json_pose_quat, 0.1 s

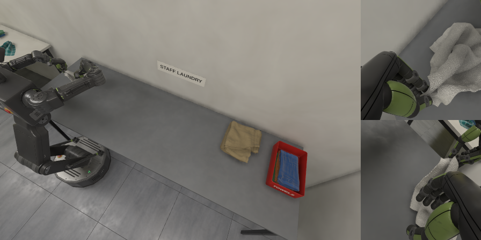R 442 15 131, 0 1 -100, -15 99 1, 42, tips 15 18 124, 21 75 125, 4 76 125, -13 76 122, -28 78 109. L 466 222 140, 1 0 -100, -97 24 -1, 1, tips 16 -33 125, 22 -50 125, 3 -49 126, -13 -47 121, -27 -49 110. Base. Camera -200 -1111 1215, 52 18 -83, 43 -90 7
{"right": {"position": [0.442, 0.015, 0.131], "rotation": [0.001, 0.073, -0.997, -0.005], "gripper": 0.042, "thumb": [0.015, 0.018, 0.124], "index": [0.021, 0.075, 0.125], "middle": [0.004, 0.076, 0.125], "ring": [-0.013, 0.076, 0.122], "little": [-0.028, 0.078, 0.109]}, "left": {"position": [0.466, 0.222, 0.140], "rotation": [0.003, -0.617, 0.787, -0.003], "gripper": 0.001, "thumb": [0.016, -0.033, 0.125], "index": [0.022, -0.050, 0.125], "middle": [0.003, -0.049, 0.126], "ring": [-0.013, -0.047, 0.121], "little": [-0.027, -0.049, 0.110]}, "base": [0.000, 0.000, 0.000]}

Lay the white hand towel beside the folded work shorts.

{"right": {"position": [0.443, 0.018, 0.130], "rotation": [0.002, 0.075, -0.997, -0.004], "gripper": 0.041, "thumb": [0.015, 0.020, 0.124], "ring": [-0.013, 0.074, 0.122], "little": [-0.028, 0.076, 0.109]}, "left": {"gripper": 0.000, "thumb": [0.019, -0.071, 0.108], "index": [0.019, -0.031, 0.117], "middle": [0.005, -0.037, 0.120], "ring": [-0.013, -0.047, 0.122], "little": [-0.027, -0.050, 0.110]}}
